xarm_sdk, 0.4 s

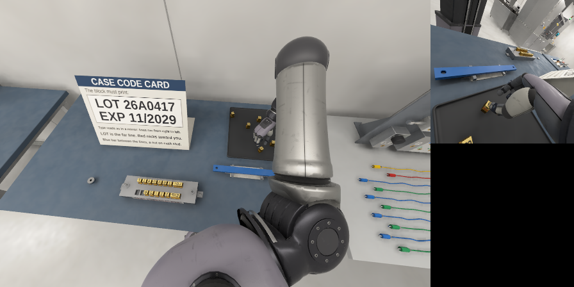R 334 -349 66, -26 0 -96, -3 100 1, 11, tips 13 23 104, 13 55 106, 6 36 62, -9 34 55. Base. Head -25 59. Camera 112 -31 640, 46 -21 -86, -42 -91 0
arm.set_servo_cartesian([333.9, -349.2, 65.5, 179.7, -15.2, -178.0])
arm.set_gripper_position(111)
arm.move_thumb(13.0, 22.7, 104.1)
arm.move_index(13.1, 55.4, 105.7)
arm.move_middle(5.6, 36.2, 62.3)
arm.move_ring(-8.6, 33.8, 55.4)
base.move(0.0, 0.0, 0.0)
head.move(-24.6, 59.4)

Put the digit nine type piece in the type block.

arm.set_servo_cartesian([330.6, -355.9, 53.0, 179.9, -15.4, -177.7])
arm.set_gripper_position(116)
arm.move_thumb(13.2, 22.6, 104.1)
arm.move_index(13.2, 55.8, 104.9)
arm.move_middle(5.6, 36.1, 62.4)
arm.move_ring(-8.6, 33.8, 55.5)
base.move(0.1, 0.0, 0.0)
